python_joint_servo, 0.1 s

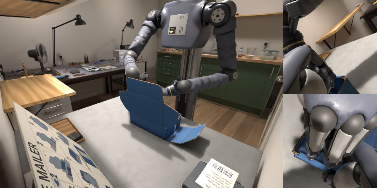R joints 40 7 -65 71 49 -73 -39, 464 24 40, 1 -36 -93, -3 93 -36, 0, tips 16 38 123, 17 57 123, 6 45 63, -10 42 58, -22 41 52. L joints -15 15 -20 106 65 -30 -61, 405 27 87, 36 -43 -83, -55 62 -56, 0, tips 22 -44 81, 17 -48 124, 6 -43 74, -10 -40 66, -22 -39 60. Torso joints 843. Base. Camera 931 529 440, -64 -66 -39, -72 69 0
right.servo_j([0.704, 0.122, -1.137, 1.239, 0.855, -1.283, -0.687])
right.gripper.move(0.000)
right.move_thumb(0.016, 0.038, 0.123)
right.move_index(0.017, 0.057, 0.123)
right.move_middle(0.006, 0.045, 0.063)
right.move_ring(-0.010, 0.042, 0.058)
right.move_little(-0.022, 0.041, 0.052)
left.servo_j([-0.262, 0.265, -0.356, 1.853, 1.132, -0.523, -1.064])
left.gripper.move(0.000)
left.move_thumb(0.022, -0.044, 0.081)
left.move_index(0.017, -0.048, 0.124)
left.move_middle(0.006, -0.043, 0.074)
left.move_ring(-0.010, -0.040, 0.066)
left.move_little(-0.022, -0.039, 0.060)
torso.move(0.843)
base.move(0.000, 0.000, 0.000)

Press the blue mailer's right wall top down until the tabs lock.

right.servo_j([0.704, 0.118, -1.137, 1.229, 0.855, -1.280, -0.690])
right.move_thumb(0.021, 0.070, 0.106)
right.move_index(0.021, 0.033, 0.112)
right.move_middle(0.006, 0.044, 0.063)
right.move_ring(-0.010, 0.043, 0.057)
right.move_little(-0.022, 0.042, 0.051)
left.servo_j([-0.263, 0.256, -0.349, 1.872, 1.093, -0.541, -1.028])
left.move_thumb(0.021, -0.044, 0.081)
left.move_index(0.017, -0.045, 0.123)
left.move_middle(0.006, -0.044, 0.075)
